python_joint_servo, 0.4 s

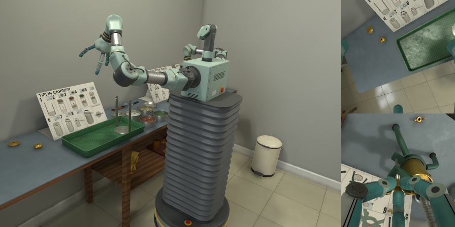R joints 106 72 -104 86 -116 107 75, 471 -504 1011, 5 6 -100, 8 99 7, 9, tips 0 -11 146, 9 6 146, -13 8 147. L joints 118 76 -70 104 -153 148 -127, 423 498 1262, 47 14 -87, 3 -99 -14, 142, tips 0 82 147, 71 -41 147, -71 -41 147. Torso joints 382. Base. Camera -668 1412 1564, 51 -78 -38, -82 -57 7
right.servo_j([1.845, 1.255, -1.808, 1.501, -2.031, 1.859, 1.303])
right.gripper.move(0.009)
right.move_thumb(0.000, -0.011, 0.146)
right.move_index(0.009, 0.006, 0.146)
right.move_middle(-0.013, 0.008, 0.147)
left.servo_j([2.065, 1.326, -1.225, 1.807, -2.668, 2.583, -2.216])
left.gripper.move(0.142)
left.move_thumb(0.000, 0.082, 0.147)
left.move_index(0.071, -0.041, 0.147)
left.move_middle(-0.071, -0.041, 0.147)
torso.move(0.382)
base.move(0.000, 0.000, 0.000)

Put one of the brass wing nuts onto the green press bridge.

right.servo_j([1.821, 1.255, -1.807, 1.494, -2.018, 1.837, 1.306])
right.gripper.move(0.000)
right.move_thumb(0.000, 0.000, 0.140)
right.move_index(-0.002, 0.002, 0.140)
right.move_middle(0.004, -0.003, 0.136)
